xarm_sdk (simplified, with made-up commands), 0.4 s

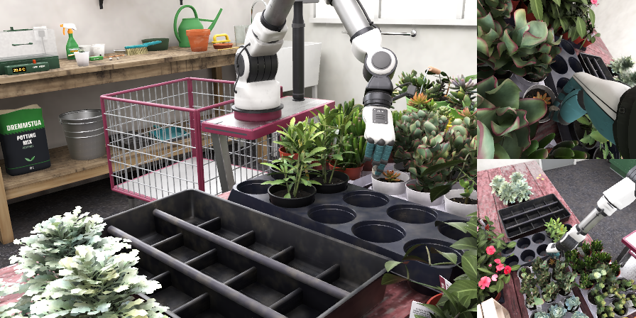R 833 -391 102, -16 3 -99, 54 -83 -12, 3, tips 16 34 125, 16 60 126, 6 44 69, -10 41 60. Camera 1301 -1452 492, -61 73 -30, 78 63 -4
arm.set_servo_cartesian([833.0, -390.9, 101.7, -173.2, 6.7, 33.8])
arm.set_gripper_position(28)
arm.move_thumb(15.9, 33.7, 124.5)
arm.move_index(16.1, 60.0, 125.9)
arm.move_middle(6.5, 43.6, 68.7)
arm.move_ring(-10.2, 41.3, 60.4)

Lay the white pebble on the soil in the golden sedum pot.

arm.set_servo_cartesian([836.4, -389.9, 91.5, -173.2, 6.8, 33.8])
arm.set_gripper_position(0)
arm.move_thumb(15.9, 37.6, 123.6)
arm.move_index(16.7, 55.3, 124.6)
arm.move_middle(6.4, 43.6, 69.1)
arm.move_ring(-10.2, 41.3, 60.3)
